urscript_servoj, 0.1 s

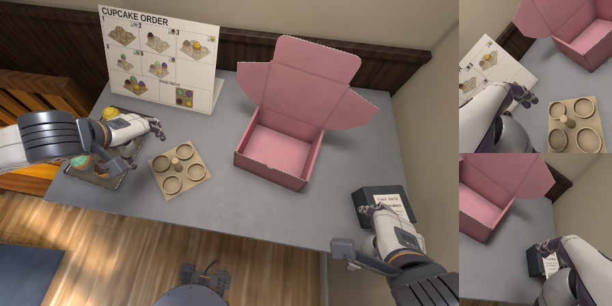R joints 71 50 -49 120 58 -99 55, 528 -210 237, 0 0 -100, 100 0 0, 96, tips 15 -12 123, 23 106 124, 6 106 125, -10 40 66, -21 39 60. L joints 69 73 -52 129 68 -84 49, 478 291 218, 0 0 -100, -100 4 0, 83, tips 15 1 125, 24 -96 126, 6 -98 125, -10 -40 66, -21 -39 60. Torso joints 693. Base. Camera 354 -12 710, 39 22 -89, 49 -87 0
servoj([1.2382, 0.8727, -0.8612, 2.0968, 1.0157, -1.7357, 0.9574]) # right
rq_move(0) # right
set_thumb([0.015, -0.012, 0.123]) # right
set_index([0.023, 0.106, 0.124]) # right
set_middle([0.006, 0.106, 0.125]) # right
set_ring([-0.010, 0.040, 0.066]) # right
set_little([-0.021, 0.039, 0.060]) # right
servoj([1.2126, 1.2763, -0.9157, 2.2429, 1.1885, -1.4587, 0.8551]) # left
rq_move(35) # left
set_thumb([0.015, 0.001, 0.125]) # left
set_index([0.024, -0.096, 0.126]) # left
set_middle([0.006, -0.098, 0.125]) # left
set_ring([-0.010, -0.040, 0.066]) # left
set_little([-0.021, -0.039, 0.060]) # left
set_torso([0.693])
set_base([0.000, 0.000, 0.0000])

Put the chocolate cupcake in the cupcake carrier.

servoj([1.0941, 1.4845, -0.9229, 2.2538, 1.2293, -1.2341, 0.7304]) # left
rq_move(62) # left
set_thumb([0.015, -0.009, 0.126]) # left
set_index([0.024, -0.092, 0.127]) # left
set_middle([0.006, -0.093, 0.125]) # left
set_ring([-0.010, -0.040, 0.065]) # left
set_little([-0.021, -0.039, 0.059]) # left
set_base([0.000, 0.000, -0.0001])
